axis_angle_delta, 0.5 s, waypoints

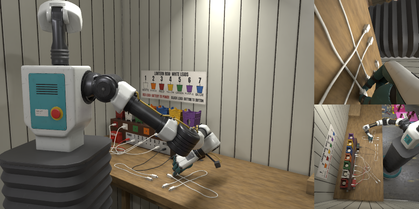R 322 -397 15, 40 50 -77, -77 63 1, 0, tips 15 38 124, 16 59 127, 6 44 66, -9 40 59, -21 40 53. Base. Camera -942 -571 530, 97 21 -14, 21 -98 0

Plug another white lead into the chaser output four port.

position: 1.8 1.0 2.8; rotation: -0.55 -0.26 -0.79 1.0; thumb: 0.2 1.7 -0.6; index: 0.3 -2.0 -0.8; middle: 0.0 0.1 -0.3; ring: 0.0 0.0 -0.1; little: 0.0 0.1 -0.1
base: 0.0 -0.1 0.0
